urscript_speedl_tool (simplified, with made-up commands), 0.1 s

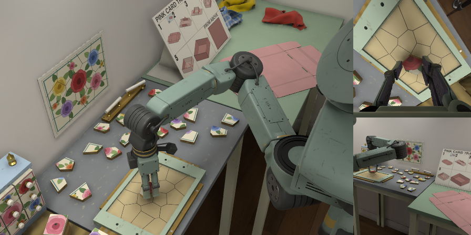R -86 918 724, 1 100 0, 30 0 -95, 47. Base. Camera 976, 0 67 74, 100 1 0

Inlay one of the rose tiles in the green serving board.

speedl(in_tool([-0.023, 0.007, 0.008, 0.07, -0.01, -0.18]), a=5)
rq_move(167)
set_base([0.000, 0.000, 0.00])
